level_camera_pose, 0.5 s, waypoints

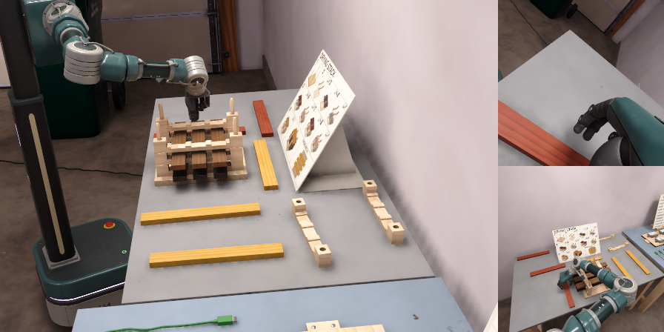R -211 735 1781, -1 100 1, -9 -1 100, 47, tips 15 16 124, 24 78 126, 6 78 126, -10 40 66, -21 40 59. Base. Camera 796, -2 46 89, 100 5 0
R447684695499600501491499600047t500500500i500500500m500500500r500500500l500500500 B500500500

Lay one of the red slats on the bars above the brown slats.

R449695696500600500491500600047t500501500
